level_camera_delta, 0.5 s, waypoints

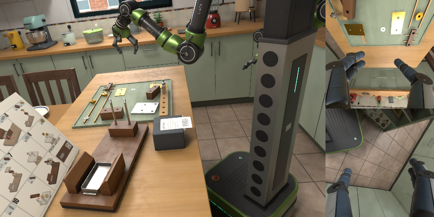R 496 530 1307, -24 91 34, -53 -42 74, 126, tips 0 -75 146, 12 74 147, -12 74 147. L -223 284 1223, 5 94 34, -99 0 15, 66, tips 0 42 146, 12 -41 147, -12 -41 147. Base. Camera 1386, -5 47 88, 99 11 0

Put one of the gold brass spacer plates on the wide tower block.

R500500499500500501500i500500500m500500500 L438562493469487502501t500500500i500500500m500500500 B500500500
